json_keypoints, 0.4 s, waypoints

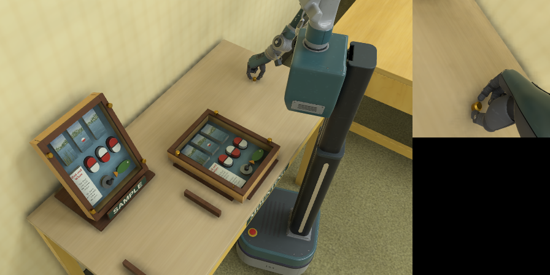R 270 -390 19, 0 -1 -100, 98 19 0, 9, tips 15 30 124, 15 65 125, 7 43 74, -10 40 66, -22 39 60. Base. Camera 100 1062 1326, 17 -61 -77, -96 -27 0
{"arm": {"points": [269.8, -389.4, 139.5, 255.9, -392.8, 19.4, 284.6, -387.3, 19.5], "thumb": [14.9, 30.0, 124.5], "index": [15.0, 65.2, 125.2], "middle": [6.7, 43.2, 73.7], "ring": [-9.5, 40.0, 66.1], "little": [-21.5, 39.5, 59.5]}, "base": [0.0, 0.0, 0.000]}

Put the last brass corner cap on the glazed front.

{"arm": {"points": [268.9, -389.5, 137.3, 258.5, -392.2, 17.2, 281.4, -387.6, 17.4], "thumb": [15.0, 33.1, 124.6], "index": [15.1, 62.3, 125.4], "middle": [6.6, 43.2, 73.8], "ring": [-9.5, 40.0, 66.2], "little": [-21.2, 39.4, 58.8]}, "base": [0.2, -0.4, 0.000]}
